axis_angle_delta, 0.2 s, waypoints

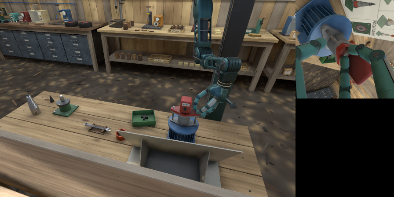R -11 403 202, 56 41 -72, 58 42 70, 35, tips 0 -47 153, 14 8 153, -13 8 153. Base. Camera 3 1066 692, 29 -78 -56, -94 -34 -1

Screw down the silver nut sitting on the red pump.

position: -0.2 0.5 -0.2; rotation: -0.01 0.01 -1.00 35.8; gripper: 2.0; thumb: 0.0 0.0 0.1; index: -0.7 -0.3 -0.3; middle: 0.3 -0.2 -0.2
base: -0.1 0.0 0.0
